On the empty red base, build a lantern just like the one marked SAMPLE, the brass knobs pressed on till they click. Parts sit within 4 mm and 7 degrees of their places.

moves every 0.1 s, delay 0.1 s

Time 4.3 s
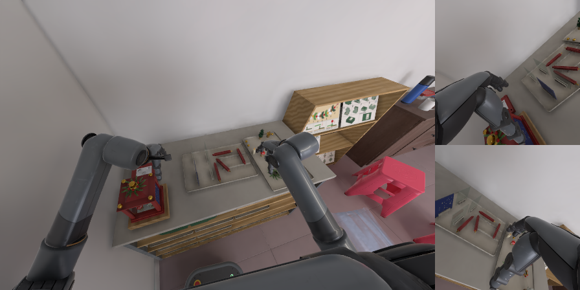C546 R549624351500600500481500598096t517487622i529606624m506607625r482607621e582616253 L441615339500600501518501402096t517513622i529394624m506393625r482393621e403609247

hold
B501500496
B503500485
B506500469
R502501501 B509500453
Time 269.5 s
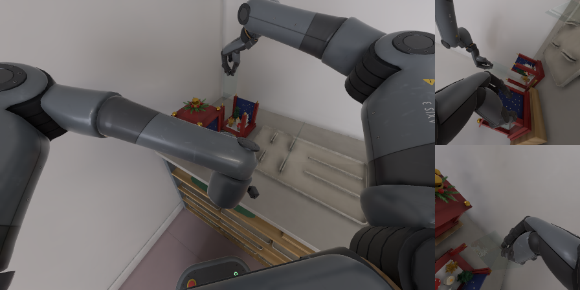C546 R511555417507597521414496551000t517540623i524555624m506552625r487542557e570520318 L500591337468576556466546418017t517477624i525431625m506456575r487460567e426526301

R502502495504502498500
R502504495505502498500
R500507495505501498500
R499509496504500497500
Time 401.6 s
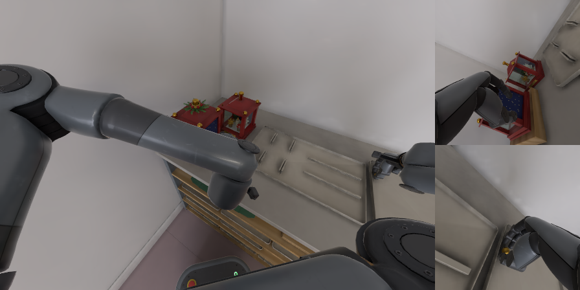C546 R658622334511599492563499577018t517530622i525565624m506565623r487541562e617521248 L500592337468576556466546418017t517477624i525431625m506456575r487460567e426527302

Rt500502500r500500497
Rm500499500
Rt500502500i500498500m500498500r500501498
Rt500502500i500497500r500501498
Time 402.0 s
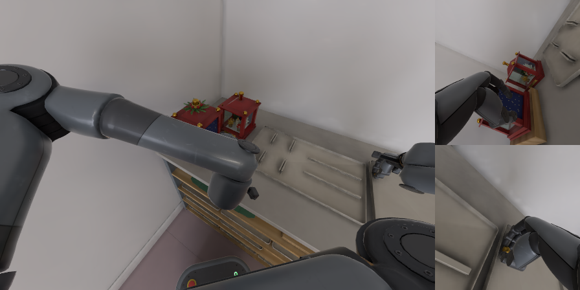C546 R658622334511599492563499577014t517533622i525563624m506563624r487541559e617521248 L500592337468576556466546418017t517477624i525431625m506456575r487460567e426527302

Rt500503500m500498500
Rm500497500r500501499
Rt500503499i500498500m500497499
Rt500504499i500498500m500496499
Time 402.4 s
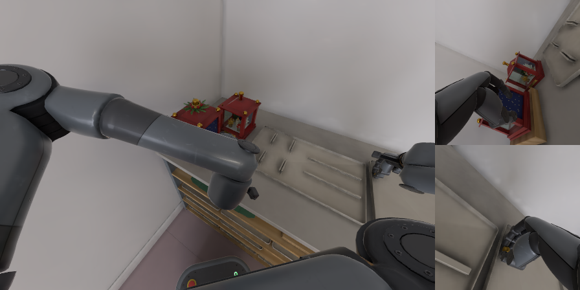C546 R658622334511599492563499577012t517534623i525561624m506562624r487542557e617521248 L500592337468576556466546418017t517477624i525431625m506456575r487460567e426527302

R500500499i500498500
R500491499499499500500
R500480500499498500500t500504499i500498499m500496499
R496467502500493500500
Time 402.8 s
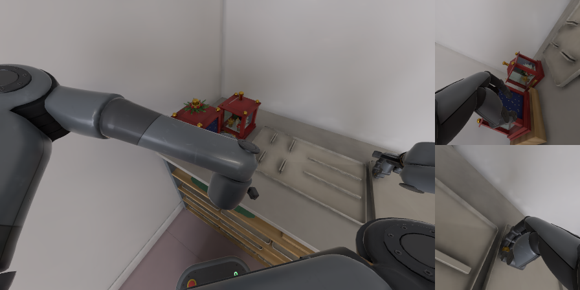C546 R658621333511599491563500578010t517534623i525560624m506562624r486542557e616521247 L500592337468576556466546418017t517477624i525431625m506456575r487460567e426527302

R489458504500487500500t500505499
R477459509500483500500i500499500e491489481
R466465514500482500500
R458474519500482500500
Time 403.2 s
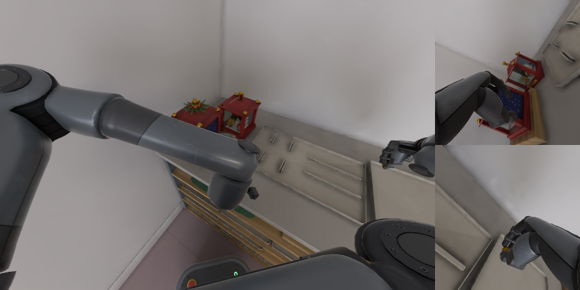C546 R653605336512599493549500587010t517534623i525560624m506561624r486542557e613515240 L500592337468576556466546418017t517477624i525431625m506456575r487460567e426527302

R454480521500483500500
R452483521500483500500
R452484521500483500500
R452484521500484500500
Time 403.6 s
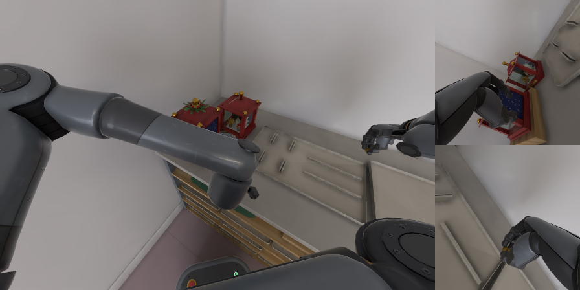C546 R634595344514599497525500597010t517534623i525560624m506561624r486542557e612514238 L500592337468576556466546418017t517477624i525431625m506456575r487460567e426527302

R452484521500484500500
R451484521500483501500e507509512
R452483521500483501500
R452483521500484500500
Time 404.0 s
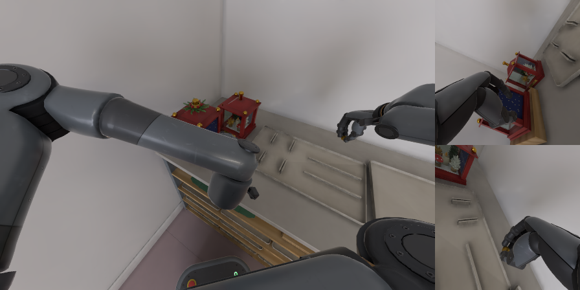C546 R613588354515599501500500600010t517534623i525560624m506561624r486542557e614516242 L500592337468576556466546418017t517477624i525431625m506456575r487460567e426527302

R452484521500484500500
R452484522500484500500
R452483522500483500500
R452483522500483501500
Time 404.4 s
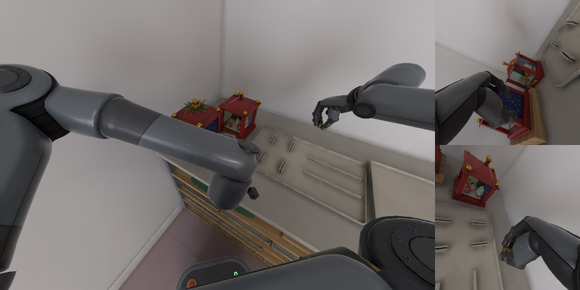C546 R592581363514599504475500597010t517534623i525560624m506561624r486542557e616519252 L500592337468576556466546418017t517477624i525431625m506456575r487460567e426527302

R452484522500484501500
R451486521500484500500
R451487522501483500500
R451488523501483501500
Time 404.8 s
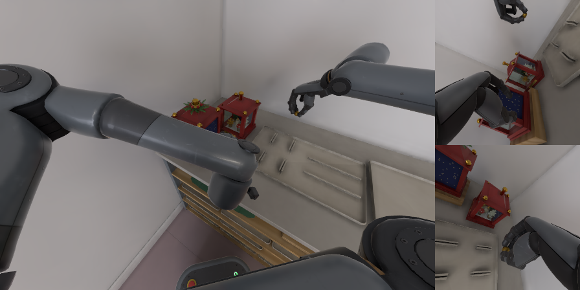C546 R570574373513599507452500588010t517534623i525560624m506561624r486542557e616524268 L500592337468576556466546418017t517477624i525431625m506456575r487460567e426527302

R452490523500483501500
R452492523500483500500
R451493523500484500500e478506543
R450494523501484500500e474506542
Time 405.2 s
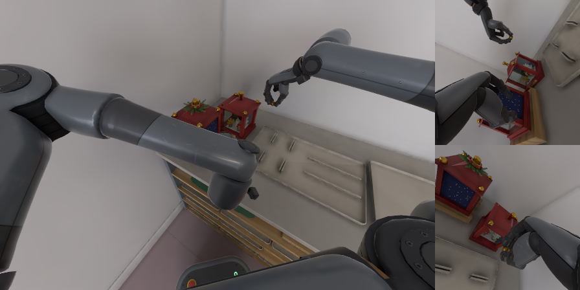C546 R549570383510599510431500572010t517534623i525560624m506561624r486542557e611529287 L500592337468576556466546418017t517477624i525431625m506456575r487460567e426527302

R450495524501484500500t499505499i500498500m500495498e470507541
R451498524500484501500
R451498524501483501500
R451500524501483500500
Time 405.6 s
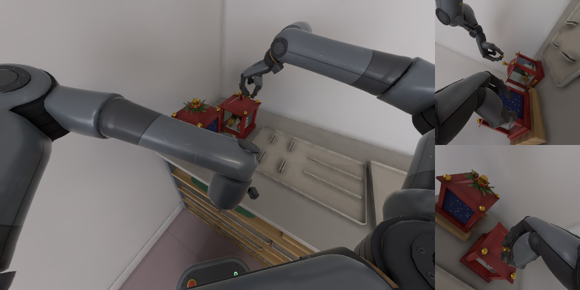C546 R527568393507599512415500553010t517534623i525560624m506561624r486542557e598532305 L500592337468576556466546418017t517477624i525431625m506456575r487460567e426527302

R453502524501483500500t500507498m500495498
R460513520501483501500
R470524515501483501500
R485529508500487500500
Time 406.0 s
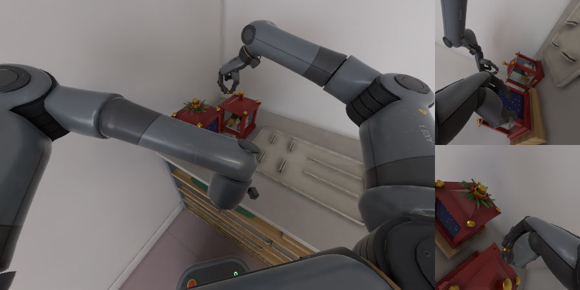C546 R507570403504599514404500529009t517534623i525559624m506561624r486542557e578536319 L500592337468576556466546418017t517477624i525431625m506456575r487460567e426527302

R495524503501492500500
R501513500
hold
hold
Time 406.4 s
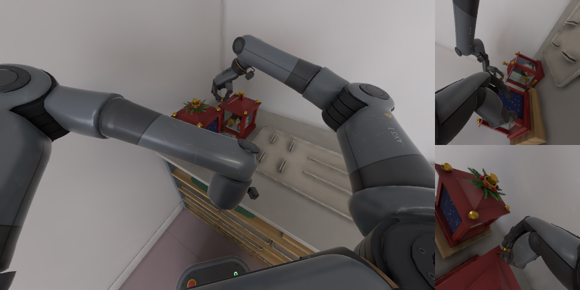C546 R502580405502599514401500516009t517534623i525559624m506561624r486542557e572542322 L500592337468576556466546418017t517477624i525431625m506456575r487460567e426527302

R499500500
hold
hold
hold
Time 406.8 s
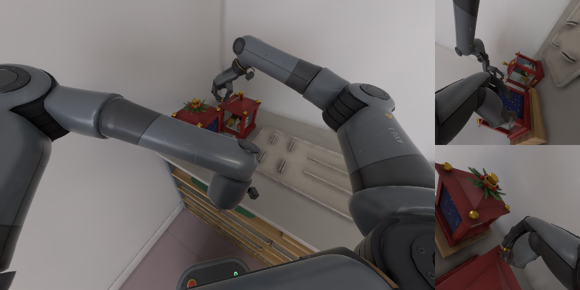C546 R503580405502599515401500516009t517534623i525559624m506561624r486542557e572542322 L500592337468576556466546418017t517477624i525431625m506456575r487460567e426527302

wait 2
R501502498499500500500
R501503496499500499500
R501504497499500499500
R500504499
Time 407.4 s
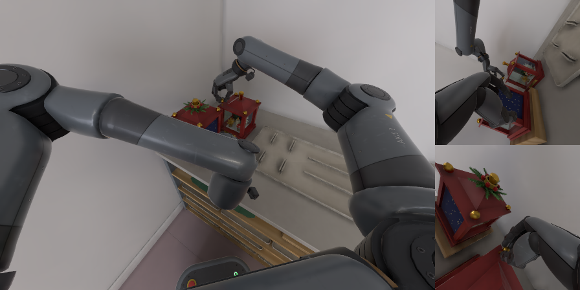C546 R503581405503599514401500516009t517534623i525559624m506561624r486542557e572542322 L500592337468576556466546418017t517477624i525431625m506456575r487460567e426527302

R500505500
R500505500e501497499
R500504500e501499499
R500503500e500500500
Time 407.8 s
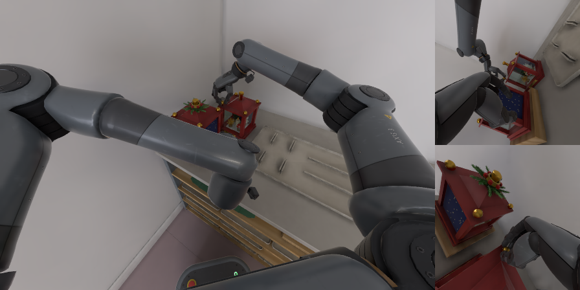C546 R503583404503599513401501516009t517534623i525559624m506561624r486542557e572542322 L500592337468576556466546418017t517477624i525431625m506456575r487460567e426527302

R499503499e500500500
Rt501507498e501501499
hold
hold
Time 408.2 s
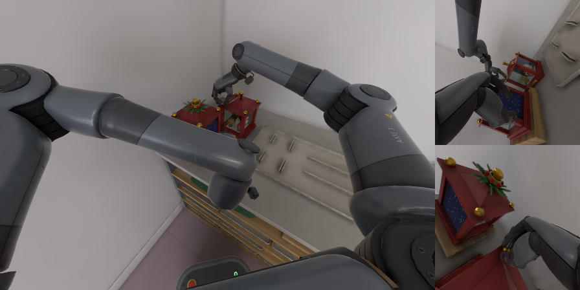C546 R503584404503599513401501516009t517534623i525559624m506561624r486542557e573542322 L500592337468576556466546418017t517477624i525431625m506456575r487460567e426527302

R500501500t501510497i500496499m500493498
R500502500t501512496i500495498m500492497r500500501
Rt500504499i500498500m500498499
Rt500499500i500501500m500501500r500500499
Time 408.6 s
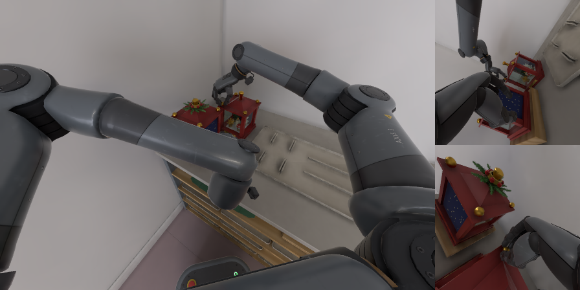C546 R503584405503599513401501516008t517535623i525559624m506560624r486543557e573542322 L500592337468576556466546418017t517477624i525431625m506456575r487460567e426527302

Rt500498500i500502500m500502500r500500499
Rt500498500i500503500m500502500
Rt500497500i500503500m500503500
Rt500495500i501506500m500505500r500499502
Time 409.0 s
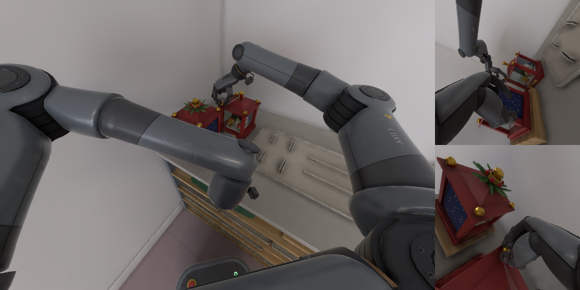C546 R503584404503599513401501516013t517533623i525561624m506562624r486542556e573542322 L500592337468576556466546418017t517477624i525431625m506456575r487460567e426527302

Rt500495500r500499505
Rr500500506
Rr500499505
Rr500499505
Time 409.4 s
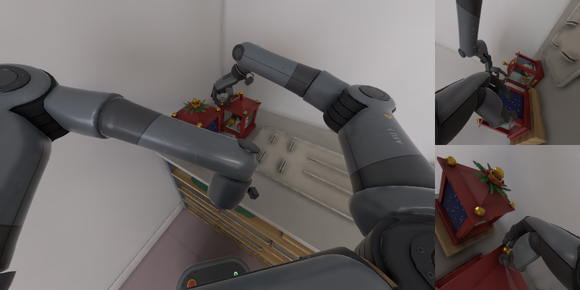C546 R503585404503599513401501516023t517528623i525566624m506567624r487542561e573542322 L500592337468576556466546418017t517477624i525431625m506456575r487460567e426527302

Rr500499504
hold
Rr500500502
R500499500
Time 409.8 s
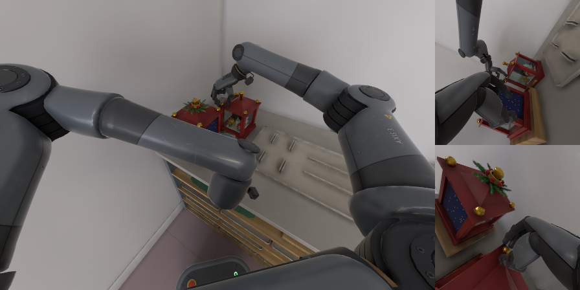C546 R503585404503599513401501516023t517527623i525567624m506567624r487541566e573542322 L500592337468576556466546418017t517477624i525431625m506456575r487460567e426527302

R500495500
R500491499t500501500i500498500m500497500
R499490499t500503500i500496500m500495500
R498492499
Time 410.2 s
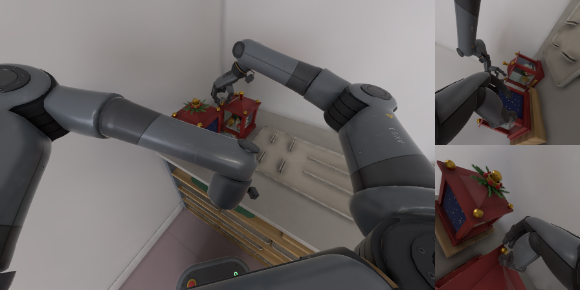C546 R503582404503599513401501516022t517527623i525566624m506566625r487541567e573542322 L500592337468576556466546418017t517477624i525431625m506456575r487460567e426527302

Rt500503500i500496500m500495500
R500498500t500503500i500496500m500495500
Ri500496500m500495500
Rt500503500i500496500m500495500
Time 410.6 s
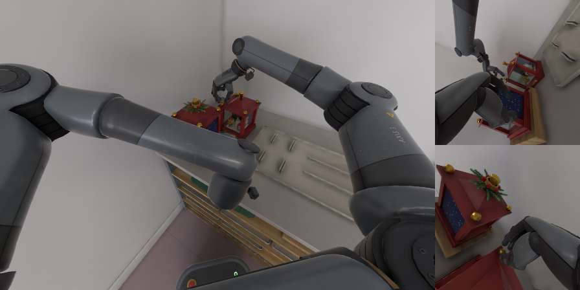C546 R503580404503599513401501516013t517531623i525561624m506560625r487541567e572541322 L500592337468576556466546418017t517477624i525431625m506456575r487460567e426527302

Ri500496500m500495500
Rt500503500i500496500m500495500
Rt500503501i500495500m500495500
Rt500503501i500495500
